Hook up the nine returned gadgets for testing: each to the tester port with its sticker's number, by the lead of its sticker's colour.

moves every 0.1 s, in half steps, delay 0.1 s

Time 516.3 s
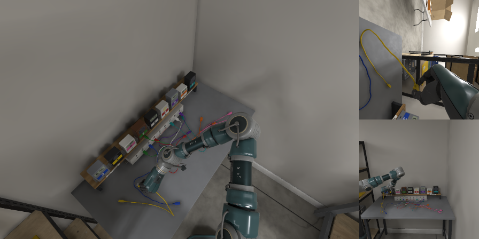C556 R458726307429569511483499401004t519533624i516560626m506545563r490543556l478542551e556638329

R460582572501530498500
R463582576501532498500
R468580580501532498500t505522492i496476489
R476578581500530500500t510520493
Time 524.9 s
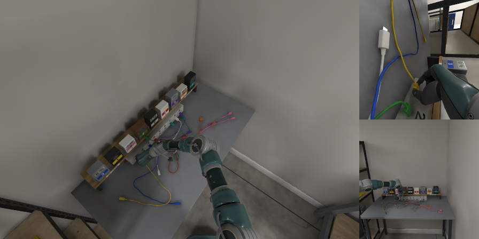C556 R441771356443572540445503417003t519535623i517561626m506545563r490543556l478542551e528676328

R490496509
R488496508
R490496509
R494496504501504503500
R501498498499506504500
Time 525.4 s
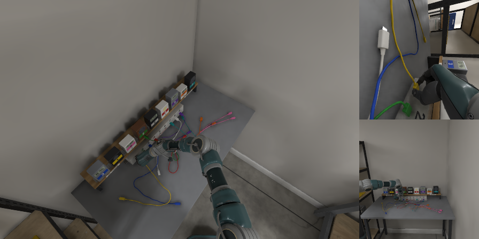C556 R441771356444572541444504417003t519535624i517561626m506545563r490543556l478542551e529675329

R504498495
R505498493
R503498493500502500500
Rt501527488i505470486
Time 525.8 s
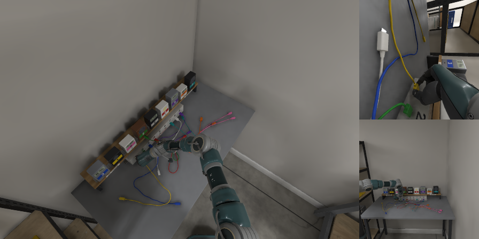C556 R441771355444571542442502418003t517535624i516561626m506545563r490543556l478542551e530675329

Rt500520493i503478491m500500499r500501499l500501499
Rt500516495i503482494l500500499
Rt500513496i502486496
R503496497t500505499i501495499m500500501r500499500l500500501
Rt500501500i499501500m500500501l500500501
Rt500500499
Rt500499499i500502499
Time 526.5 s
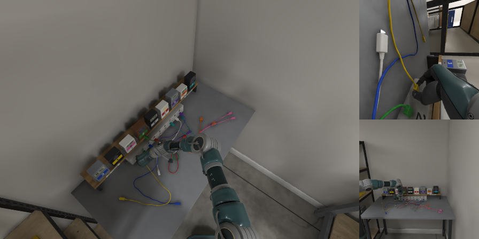C556 R441771355444572542442502419007t517532625i515562626m506545563r490543555l477542551e530674329

Rt500499499i500502499
Rt500495500i500505500m500500502r500500502l501500501
Rt499493500i499506500m500501504r500499504l501499503
Rt499495500i500504500m500499506r500498507l501498505
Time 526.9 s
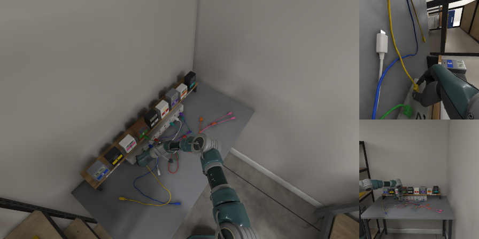C556 R441771355444572542442502419012t517528624i515566626m506545564r490542557l478542551e530674329

Rt499498500m500497506l500499503
R504496495m500499506r500500504l501498505
R516476487m500500505r500500502
R534454475499500502500m500500502r500500502
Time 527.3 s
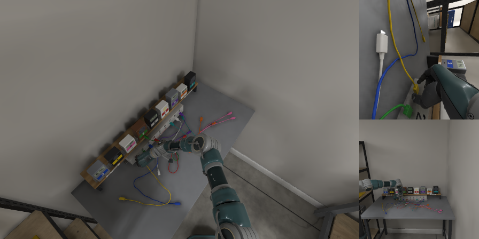C556 R442770354444572542442502419016t516525624i515569626m507543571r490541563l478539557e532672330

R562438454m500500502r500500502l500500502
R582434436497500501500r500500502
R588442432497500501500
R576456440
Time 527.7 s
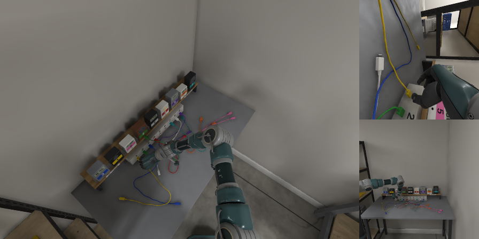C556 R455757344444572541441501419016t515525624i515569626m507543574r490541566l478539560e546655332

R545478462
R516492487497498501500
hold
R499500497500500500500
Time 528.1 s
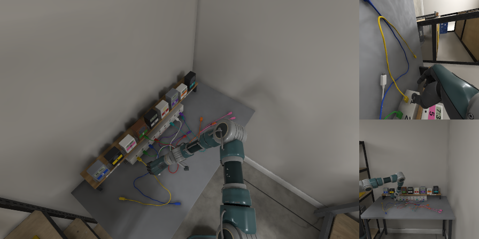C556 R463753338443572540442499419016t515525624i515569626m507543574r490541566l478539560e549650332

hold
hold
B500500499
B504506489
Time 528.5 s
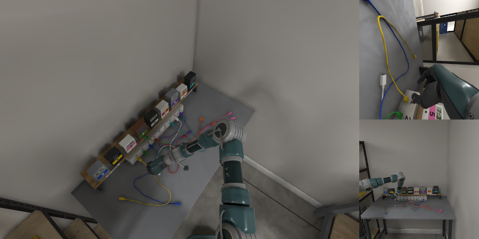C556 R463753338443572540442500419016t515525624i515569626m507543574r490541566l478539560e549651332

B511515473
B517522458
B517523457
B512517469
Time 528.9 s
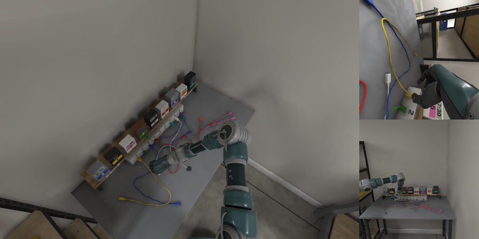C556 R470753339447572545435500424016t515525624i515569626m507543574r490541566l478539560e557650324

hold
hold
hold
hold
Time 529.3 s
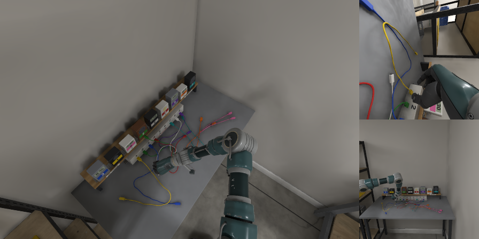C556 R472754340449572547432499426016t515525624i515569626m507543574r490541566l478539560e557651323

hold
hold
hold
hold
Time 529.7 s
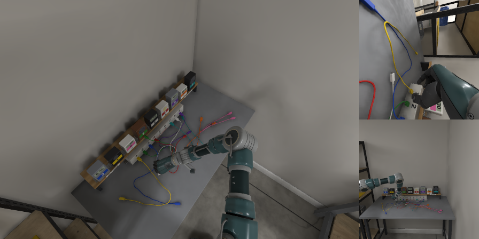C556 R473753339449572547432500426016t515525624i515569626m507543574r490541566l478539560e558650323

R484502485500494500500
R461504467500488500500
R435508446502480501500
R417510432502472501500
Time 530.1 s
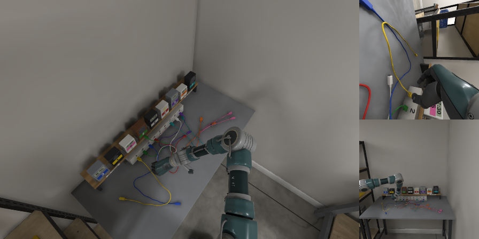C556 R467754335446572544437500423016t515525624i515569626m507543574r490541566l478539560e554655324

R406514424502468501500
R400520421500468500500
R399524419500466500500
R402528422502466501500
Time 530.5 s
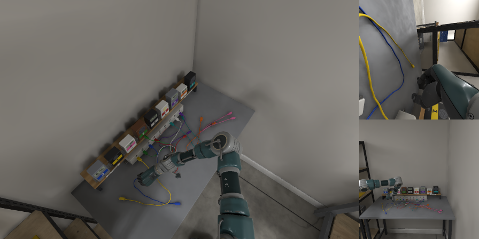C556 R446758319437571530456500410016t515525624i515569626m507543574r490541566l478539560e542669324

R407530424502468501500
R416530430500472500500
R435524446500478500500
R457516463502484501500
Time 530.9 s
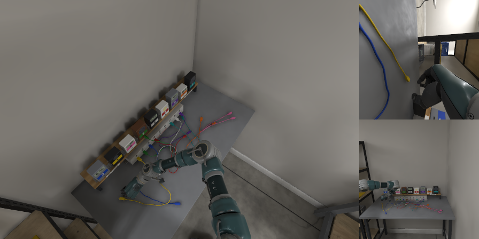C556 R426765303432571516477500403016t515525624i515569626m507543574r490541566l478539560e525680320

R481506482
R497500492
hold
hold
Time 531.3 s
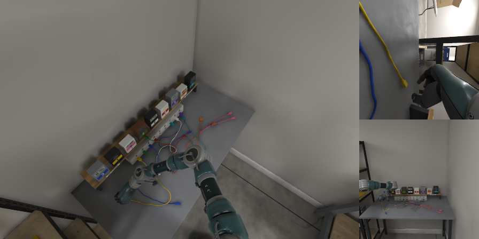C556 R422766300431571513482500402016t515525624i515569626m507543574r490541566l478539560e522681319

R503520493499498502500
R504540489
R507548488500498500500
R503540493e486524486
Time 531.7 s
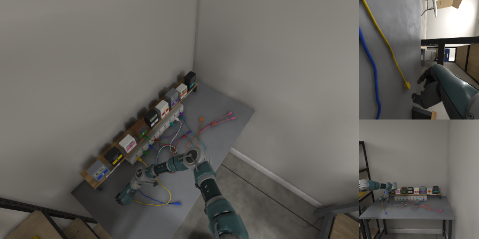C556 R422772299430570512483500401016t515525624i515569626m507543574r490541566l478539560e521686317

R504524495
R503506499500500500500
R503498499
hold
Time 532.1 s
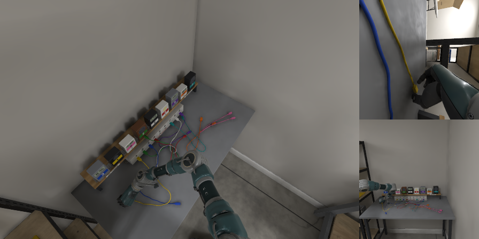C556 R422777299430571511484500401016t515525624i515569626m507543574r490541566l478539560e519688316

R501500496t500502500i500497500
R503502497500496500500t500504500i500494500
R504504500500494500500
R504504500t499504500i500494500
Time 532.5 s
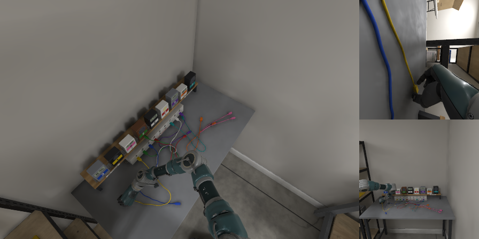C556 R423777299430571510486500401011t516528624i515564626m507543574r490541566l478539560e519688315

R503504497500498500500t499503500i500494500
Rt500503500i500494500
R503502499t501504500i501493499
Rt501504500i501492499
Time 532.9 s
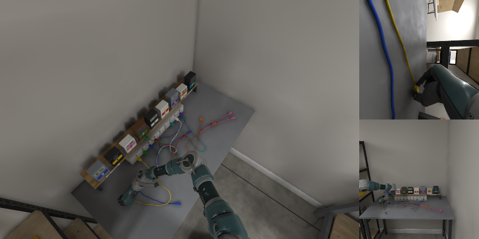C556 R423777298430571509487499401005t515532624i515559626m507543574r490541566l478539560e519689315

R502504501503500499500t500504500i501492499
Rt501502499i501495498
Rt501509497i502489495m500500498r500500498l501500498
Rt502516495i503483493m500500497r500500497
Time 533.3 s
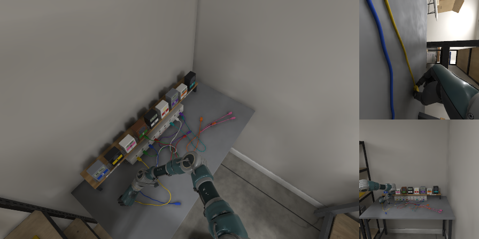C556 R423777298430571509487500401002t515533624i516558626m507543574r490541566l479539559e518689315

Rt502517494i504481492m500500497l501500497
Rm500500497r500500497l501500497
Rm500500497r500500497
Rt502514495i500481492m500500497r500500497l500500498
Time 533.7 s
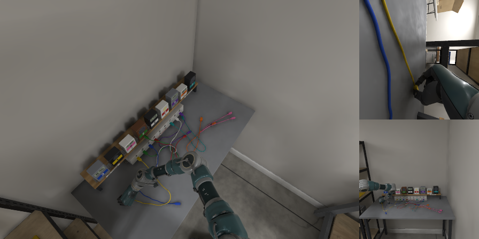C556 R422777298429570509487499401000t514535623i520557626m507544569r490541562l479539556e518688315

R509512504m500500497r500500497l500500498
hold
Rt504515495m500500497r500501497l500501498
R501498498500500500500
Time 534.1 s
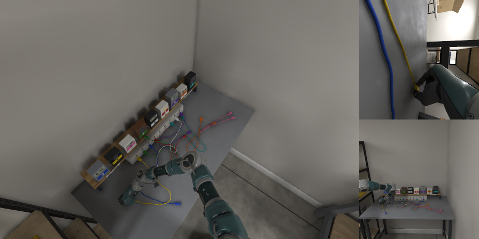C556 R423777298430570509487500401001t514535623i516557626m507544566r490541559l479539553e518689315

R503490499t504519493i504478490m500500497l500501498
R504476501503500499500t503520493i504477490m500501498r500501498
R504452510503504499500t502514496i503483494m500501498l500501499
R503428520502510501500t502508498i500489497l500501499
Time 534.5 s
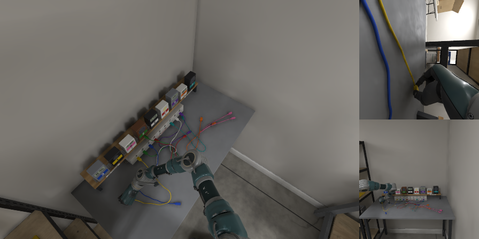C556 R423773299430571510486500401001t515534624i518556626m507545563r490542556l478541551e520685317

R502420539500520500500r499501499
R501422556500528500500
R502432572500536500500t502510497l500501500
R500440580500540500500
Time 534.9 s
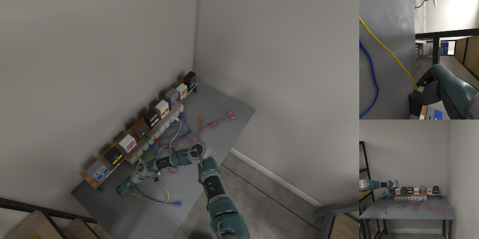C556 R423757312433571524467500406002t516533624i516556626m507545563r490543556l478542551e528674322

R500450582500540500500
R499460577502538501500
R501470563502530501500
R500478543500522500500
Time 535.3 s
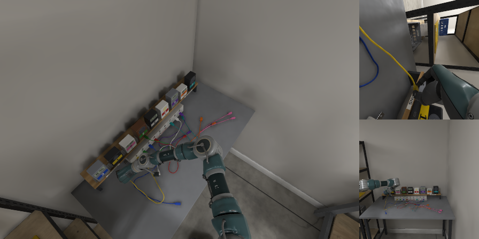C556 R423749329442571540443500418002t516533624i516556626m507545563r489543556l478542551e532668323

R501486524500514500500
hold
hold
hold
hold
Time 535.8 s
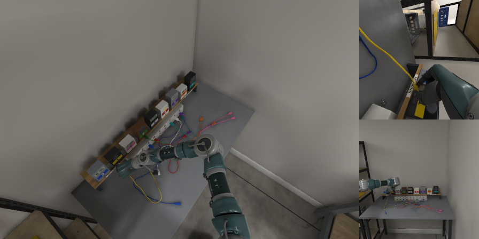C556 R423747332444571544438500421002t516533624i516556626m507545563r489543556l478542551e532667323

R503502510499496497500
R502508522498492495500t500509497i502490496
R498508527498492495500
R495506524497494497500i502491496
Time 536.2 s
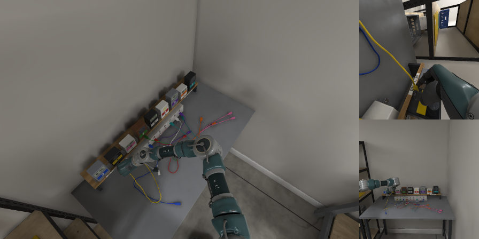C556 R423749336445573541442501419003t515533624i516556626m507545563r489543556l478542551e530668323

R493502517i501492497
R494500509
R497496501500500500500t501509498
hold
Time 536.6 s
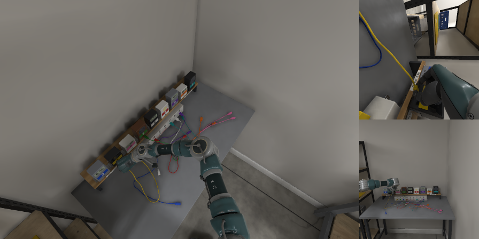C556 R422750339445574539443500418002t515533624i516556626m507545563r489543556l478542551e528670322

hold
hold
R498498495503506499500
R494496493503512499500
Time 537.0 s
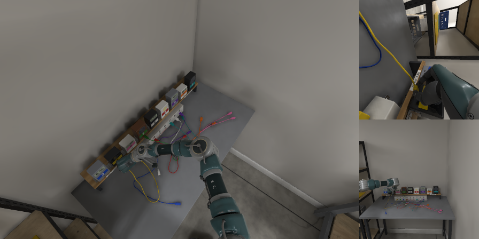C556 R422749339445574540442501419002t515533624i516556626m507545563r489543556l478542551e527669322

R493496495
R496496499
R501498503
R502498505
